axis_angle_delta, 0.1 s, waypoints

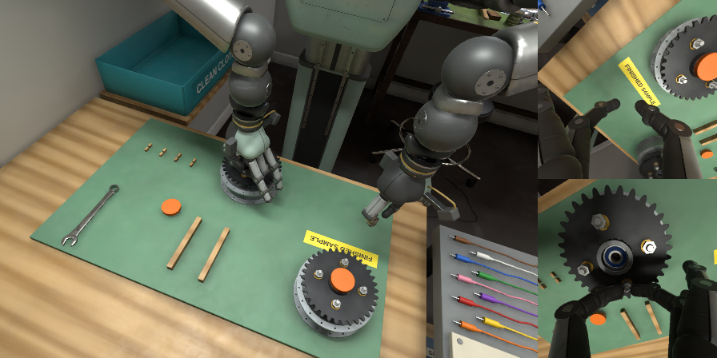R 428 -95 93, 0 0 -100, 31 95 0, 7, tips 0 -14 128, 23 82 143, 0 11 130, -23 86 142. L 463 207 145, -1 0 -100, 76 -65 0, 21, tips 0 20 145, 23 -103 129, 0 -18 146, -23 -101 131. Base. Camera 869 65 626, -64 -15 -76, -34 94 10

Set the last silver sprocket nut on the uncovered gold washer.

right position: 0.0 0.0 -0.1; gripper: 0.6; thumb: 0.0 -0.1 0.0; index: 0.0 0.0 0.0; middle: 0.0 -0.2 -0.1; ring: 0.0 0.1 0.0
left position: 0.0 0.0 0.0; rotation: 0.59 -0.53 -0.61 0.5; gripper: 2.1; thumb: 0.0 0.0 0.0; index: 0.0 0.0 0.0; middle: 0.0 0.0 0.0; ring: 0.0 -0.3 -0.3
base: 0.0 0.0 0.0
